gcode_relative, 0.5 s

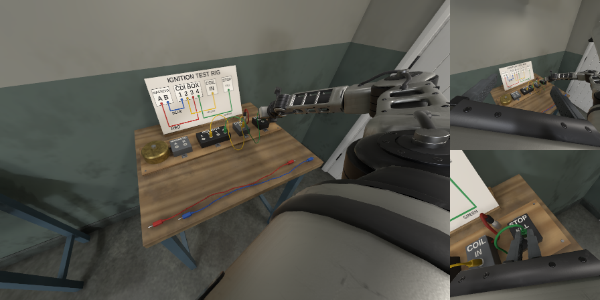R 473 -627 80, 59 -39 -70, -55 -83 0, 11. L 278 92 546, 60 -78 -18, -80 -58 -17, 110. Base. Head -40 45. Camera 102 -52 499, 54 -46 -71, -65 -76 0

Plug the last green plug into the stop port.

T1 G91 G1 X-0.5 Y0.2 Z-12.5 A0.0 B0.0 C0.0 S0.0
